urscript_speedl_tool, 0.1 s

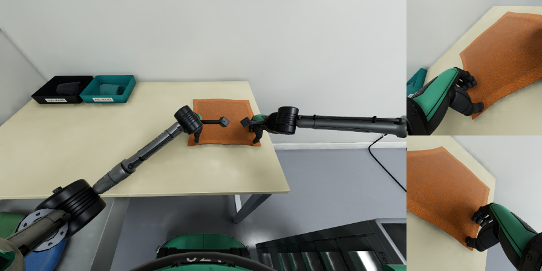R 211 476 388, 0 100 1, 1 -1 100, 43, tips 15 19 124, 21 76 124, 4 77 125, -12 74 121, -27 76 109. L -26 475 394, -1 100 3, 0 3 -100, 47, tips 16 -15 125, 21 -77 125, 4 -77 125, -12 -77 122, -28 -79 109. Base. Head 0 44. Camera 1296, 0 78 63, 100 0 0

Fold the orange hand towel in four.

speedl(in_tool([-0.007, 0.040, -0.048, 0.00, 0.00, 0.00]), a=5) # right
rq_move(175) # right
set_thumb([-0.004, -0.056, 0.013]) # right
set_index([0.000, 0.030, 0.005]) # right
set_middle([-0.001, 0.015, 0.008]) # right
set_ring([0.000, 0.026, 0.000]) # right
set_little([0.001, 0.020, 0.000]) # right
speedl(in_tool([-0.003, -0.043, -0.051, -0.01, 0.00, 0.04]), a=5) # left
rq_move(129) # left
set_thumb([0.000, 0.000, 0.000]) # left
set_index([0.000, 0.000, 0.000]) # left
set_middle([0.000, 0.000, 0.000]) # left
set_ring([0.000, 0.000, 0.000]) # left
set_little([0.000, 0.000, 0.000]) # left
set_base([0.000, 0.000, 0.00])
set_head([0.00, 0.00])
